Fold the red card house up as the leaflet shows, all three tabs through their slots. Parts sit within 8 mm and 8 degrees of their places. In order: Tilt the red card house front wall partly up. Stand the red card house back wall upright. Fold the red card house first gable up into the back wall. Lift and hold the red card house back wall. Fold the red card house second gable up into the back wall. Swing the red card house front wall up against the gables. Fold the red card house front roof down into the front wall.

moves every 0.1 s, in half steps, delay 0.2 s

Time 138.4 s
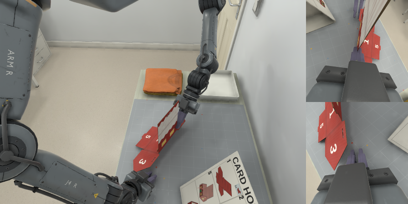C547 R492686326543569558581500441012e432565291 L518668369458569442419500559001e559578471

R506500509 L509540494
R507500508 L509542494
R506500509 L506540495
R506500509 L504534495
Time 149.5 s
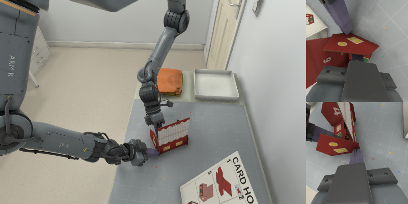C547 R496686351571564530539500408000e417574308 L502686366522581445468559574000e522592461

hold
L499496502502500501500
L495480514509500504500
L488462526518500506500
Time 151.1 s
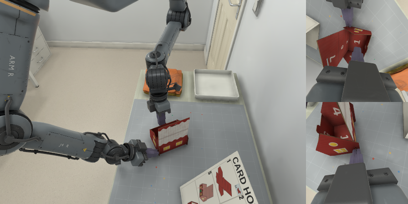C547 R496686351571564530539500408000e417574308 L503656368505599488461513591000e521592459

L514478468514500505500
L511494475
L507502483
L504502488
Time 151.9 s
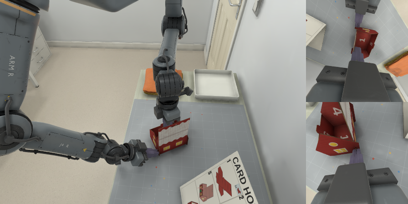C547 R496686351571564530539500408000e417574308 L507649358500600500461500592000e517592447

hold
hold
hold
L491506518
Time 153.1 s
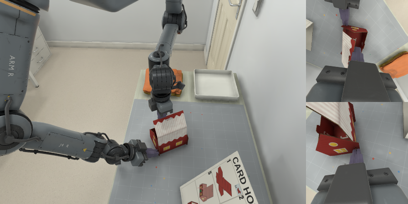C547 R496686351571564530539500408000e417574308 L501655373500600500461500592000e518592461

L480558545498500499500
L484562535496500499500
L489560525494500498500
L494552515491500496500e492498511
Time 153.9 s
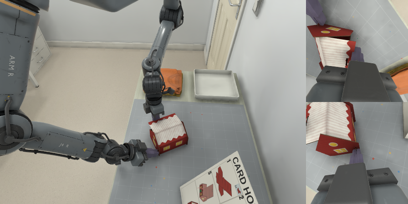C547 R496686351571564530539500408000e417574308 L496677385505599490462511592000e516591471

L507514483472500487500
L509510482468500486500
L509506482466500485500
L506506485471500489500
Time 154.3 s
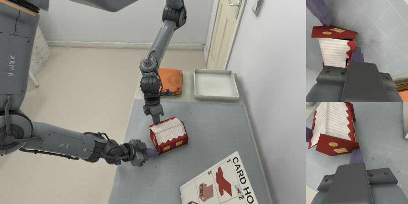C547 R496686351571564530539500408000e417574308 L497681381513594469464534587000e520590472

L505506486479500492500
L503506492489500495500
L502506497
L501506498
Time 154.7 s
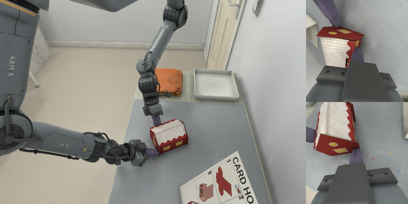C547 R496686351571564530539500408000e417574308 L499682379520587455467549580000e521590471

L500506500
L499506502505500504500
L498504503512500507500
L498500506523500509500
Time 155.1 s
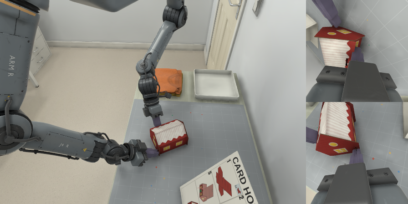C547 R496686351571564530539500408000e417574308 L499683379519588456466548581000e520590471

L497500508529500511500
L498498506526500512500
L498500506521500508500
L498500503515500506500
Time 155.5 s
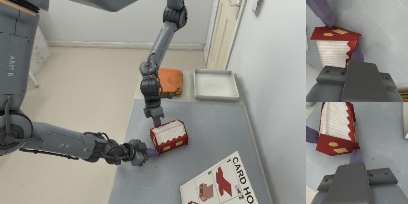C547 R496686351571564530539500408000e417574308 L498683380512595472463530588000e520591469

L499502502
L499504502502500501500
L499506502
L500506500
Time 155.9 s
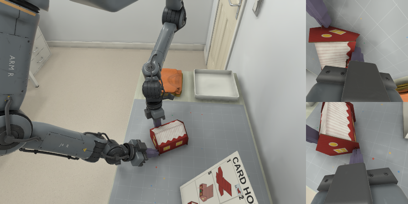C547 R496686351571564530539500408000e417574308 L498684381509597479463523590000e519591468

L500506500
L500508500
L500508500
L500506500
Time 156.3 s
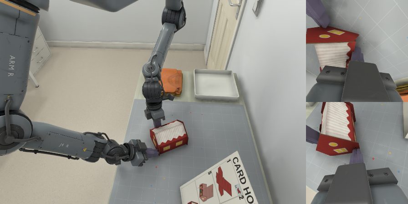C547 R496686351571564530539500408000e417574308 L498685381509597479463523590000e518591468

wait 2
R500502500500500500526 L499502502
L498500506
L496496509
L495488514
L494478518
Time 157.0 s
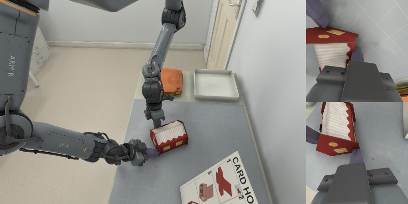C547 R495686351571564530539500408008e417575308 L498685381509597479463523590000e518591469

L496470522
L497464525
R498498499 L497462525502500501540
R492494497 L498464523502500501540
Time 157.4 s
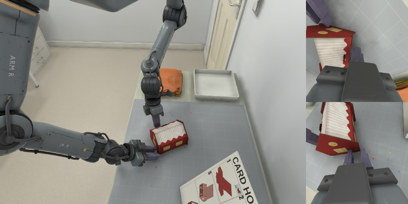C547 R496686351571564530539500408026e417575308 L496679385509597479463523590000e521590474

R485488494500500500534 L500464520500500500540
R480482490 L501464518500500500540
R475474489 L501462518500500500540
R472466487 L500462520500500500535
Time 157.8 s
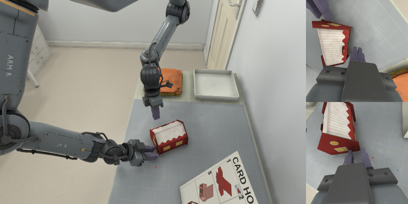C547 R493684350571564530539500408026e415572306 L496671390509597479462522590017e526588478

R468460486 L503462520
R465452484e475456467 L507460518
R462444484 L507458518
R460436480500500500500 L508456516
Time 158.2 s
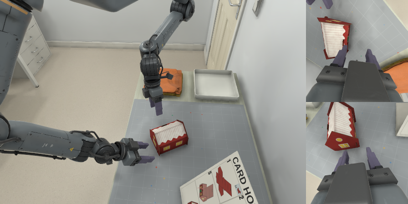C547 R487676347571564530539500408060e409564300 L497662395508597479462522590059e532586481

R457438484 L508460516e538494486
R474460488 L505476511e524498488
R492486497 Le509500492
hold
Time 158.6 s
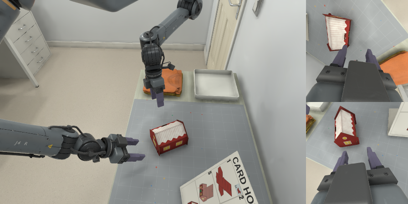C547 R478663343571564530539500408060e403553294 L498653398508597479462522590059e539585479

hold
hold
hold
hold
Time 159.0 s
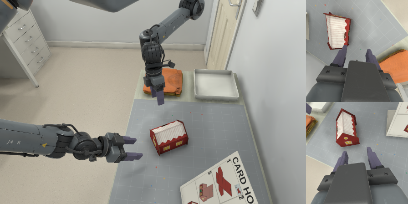C547 R478662343571564530539500408060e403552294 L498653398509598480462522590059e539585479

hold
hold
hold
hold
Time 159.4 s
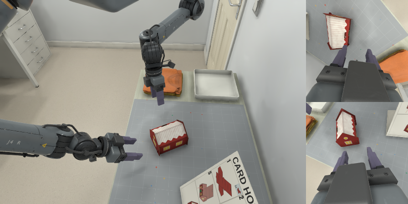C547 R478662343571564530539500408060e403553294 L498653398509598480462522590059e539585479

hold
hold
hold
hold
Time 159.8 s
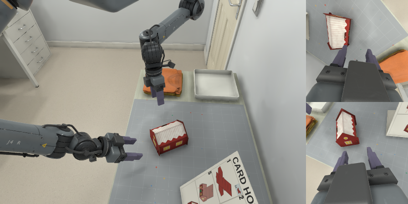C547 R478662343571564530539500408060e403553294 L498653398509598480462522590059e539585479

done
